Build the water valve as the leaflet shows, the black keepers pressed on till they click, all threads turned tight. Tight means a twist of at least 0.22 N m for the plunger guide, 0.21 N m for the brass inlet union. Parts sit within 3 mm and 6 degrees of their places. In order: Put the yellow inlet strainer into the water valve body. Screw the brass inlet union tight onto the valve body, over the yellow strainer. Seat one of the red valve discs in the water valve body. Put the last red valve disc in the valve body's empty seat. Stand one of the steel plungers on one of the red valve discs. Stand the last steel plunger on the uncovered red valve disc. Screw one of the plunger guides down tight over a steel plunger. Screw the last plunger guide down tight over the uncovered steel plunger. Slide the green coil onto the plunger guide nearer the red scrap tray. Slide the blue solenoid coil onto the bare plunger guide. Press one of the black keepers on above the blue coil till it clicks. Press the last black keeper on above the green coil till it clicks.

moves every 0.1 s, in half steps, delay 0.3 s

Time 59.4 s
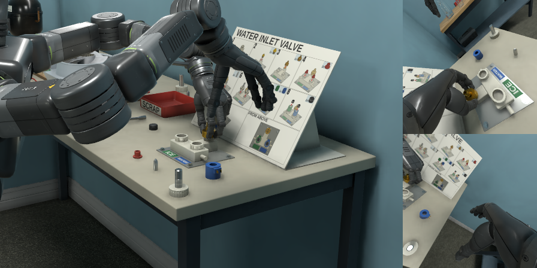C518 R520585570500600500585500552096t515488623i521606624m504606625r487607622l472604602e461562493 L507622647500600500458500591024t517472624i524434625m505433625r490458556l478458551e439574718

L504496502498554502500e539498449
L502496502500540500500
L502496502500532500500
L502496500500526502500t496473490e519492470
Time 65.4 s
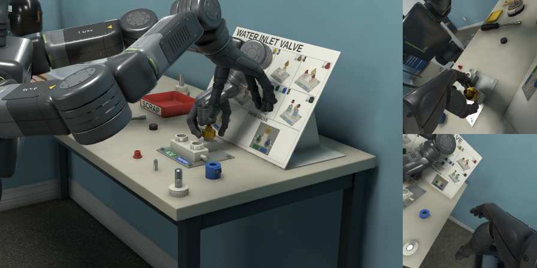C518 R520585570500600500585500552096t515488623i521606624m504606625r487607622l472604602e460562493 L509622647499600500599501511041t515481624i524425625m506425626r490460566l479461559e464565672

L496496502500436500500
L496498502498446500500
L496498502498464500500
L498498500500482500500
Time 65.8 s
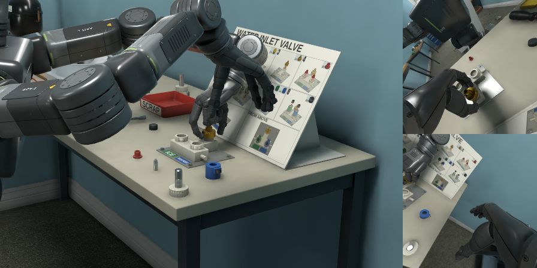C518 R520585570500600500585500552096t515488623i521606624m504606625r487607622l472604602e461562493 L508622648500600501586500551041t515481625i524425625m506425626r490460566l479461559e462566681

L498496500500492500500
hold
hold
hold
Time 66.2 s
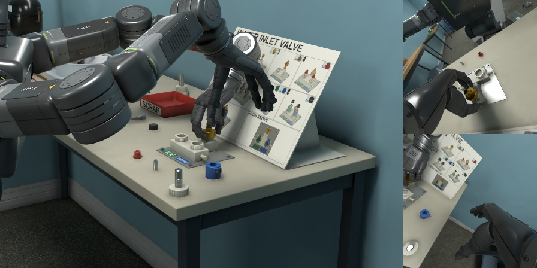C518 R520585570500600500585500552096t515488623i521606624m504606625r487607622l472604602e460562493 L508622648499600500572500569041t515481625i524425625m506425626r490460566l479461559e459565689

L498498502500502500500t500494500i500504501m500506500
L498500502500506500500
L498500500500508498500t500494500i500505500m500506500
L498498500500510498500t500494500i500507500
L496498502500514500500t500495500i500507500m500500499
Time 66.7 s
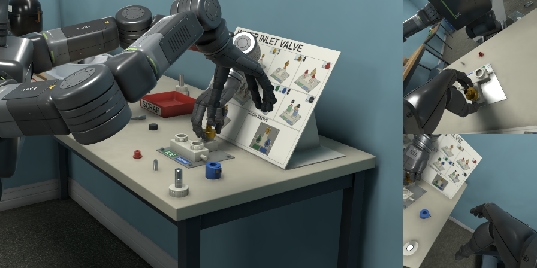C518 R520585570500600500585500552096t515488623i521606624m504606625r487607622l472604602e460562493 L508622648499600500572501569036t515479625i524427626m506428626r490460566l479461559e459565689

L498498502500518500500t500494499i500501499
L498498502500520500500t501489497i499507498m500507498r500500499l500500499
L498498502500520500500t502480493i498511496m500512496r500500497l500500497
L496498500500522500500t501482494
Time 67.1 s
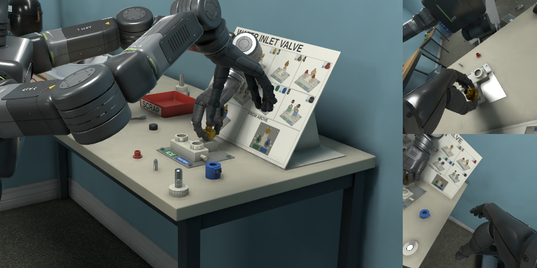C518 R520585570500600500585500552096t515488623i521606624m504606625r487607622l472604602e460562493 L508622647500600500577500564028t515474625i524431626m506430626r490460566l479461559e459566687

L498498502500522500500t501479493i498513497m500512496r500500497
L498498502500522500500t500478493r500500497l501499498e507498474
L498498502500520500500t500475491i498514496m499513496l501499498
L496496504500520500500t499472489i498516495m499514495r500500497l501499498
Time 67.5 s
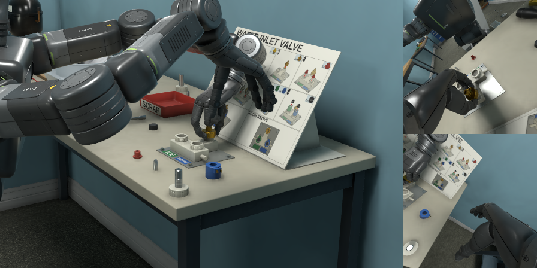C518 R520585570500600500585500552096t515488623i521606624m504606625r487607622l472604602e461562493 L508622647500600500587500550025t517472624i524432625m506432625r490460563l479461557e461567684

L496498504500520500500t499471489i498517495r500499497l500500498
L496498504500514500500t498471489l500500498
Lt497471489i499517495m501513495r500499498l500500498
hold
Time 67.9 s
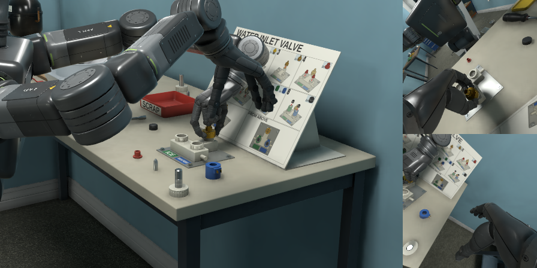C518 R520585570500600500585500552096t515488623i521606624m504606625r487607622l472604602e461562493 L508622647499600500593501537024t519472624i523431626m505434625r490460560l479460554e462567679

Lt495471489r500499498l500499498
L498498504500502500500
L498498504500510500500
L496498504500520500500t494471489r499499499
L496498504502524500500
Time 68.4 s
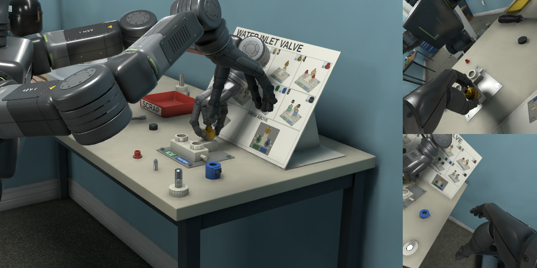C518 R520585570500600500585500552096t515488623i521606624m504606625r487607622l472604602e461562493 L508622647499600500594501533024t519471624i524432626m505434625r490459557l478459552e463567678

L498498504502526498500
L498498504500526498500t492471488r500499500
L496498504500526500500e503490476
L496498504500526500500
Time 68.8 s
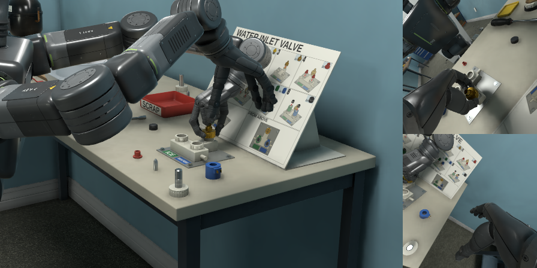C518 R520585570500600500585500552096t515488623i521606624m504606625r487607622l472604602e461562493 L508622647499600500598501521023t520471624i524431626m505434625r490458556l478459551e463567676

L498498502500524500500t490472488e501486474
L498498502500518500500
hold
Lt488473488i498515495m501515493
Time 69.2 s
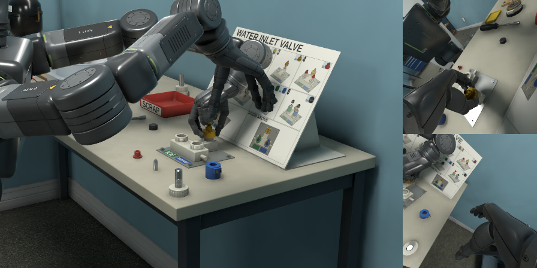C518 R520585570500600500585500552096t515488623i521606624m504606625r487607622l472604602e461562493 L508622647499600500600501506023t520471624i524432625m504433625r490457556l478459551e464566673

hold
Lt495481493i499511497m501512495
Lt497493498i500503499m500505499
Lt501500500i500499500m500500501
Lt500501500i499498500m500499500
Lt499502500i499498500m500498500
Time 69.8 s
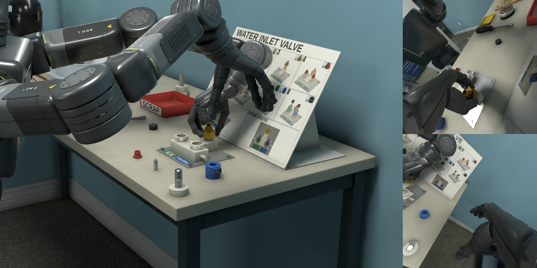C518 R520585570500600500585500552096t515488623i521606624m504606625r487607622l472604602e461562493 L508622648499600500600501500023t519470624i524433625m505431625r490457556l478459551e464564671

Lt498502500i500498500m500498500
Lt497507500i500495500m500495500r500501501l500501501
Lt496508500i500495500m501495500r500500503l501502503
L496498502t496506500i499497500m501498499r500501504l501502505
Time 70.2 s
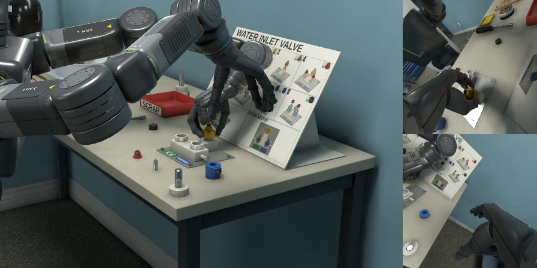C518 R520585570500600500585500552096t515488623i521606624m504606625r487607622l472604602e460562493 L509622647499600500600501499028t521473624i524430625m505429626r490457556l478459551e464564670

Li499500500r500500505
Lt498500500r500502505
Li500501500m501501500r500500503l500500502
Lr500500502l500500502
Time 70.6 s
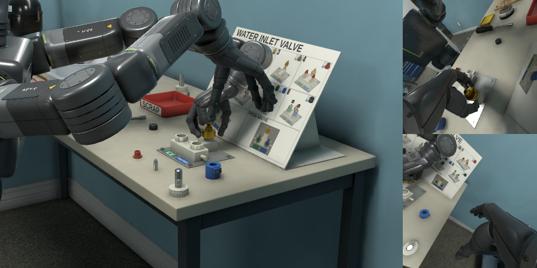C518 R520585570500600500585500552096t515488623i521606624m504606625r487607622l472604602e460562493 L508622647499600500600501498039t517480624i524425625m506425625r490458559l479461555e464564670

Lr500500502
Ll500500502
hold
Lr500501501
Lr500501501l501500501
L496498500
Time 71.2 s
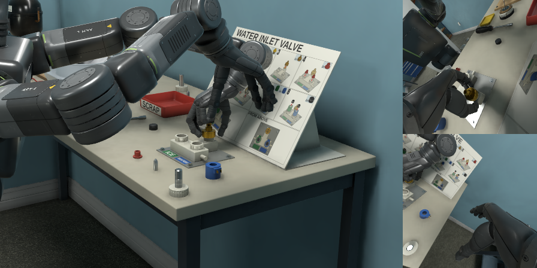C518 R520585570500600500585500552096t515488623i521606624m504606625r487607622l472604602e461562493 L508622647499600500600501499038t515480624i523426625m507427625r490459565l478461559e464564670

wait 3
L496484502e498486492
L496470502e496476488
L498452500e491460474
L498444500e491448456
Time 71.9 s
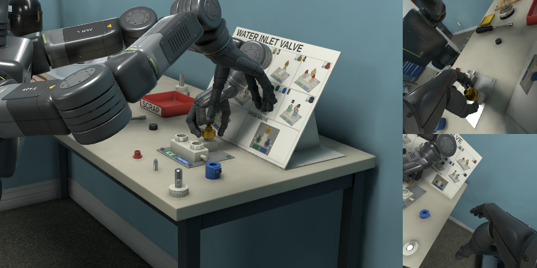C518 R520585570500600500585500552096t515488623i521606624m504606625r487607622l472604602e461562493 L508622647499600500600501499038t515480624i523426625m507427625r490460566l479461560e464564671

Re504504502 L498450502e489450454
L496464502e491468464
Re500496502 L496482502e498488480
Le502504492
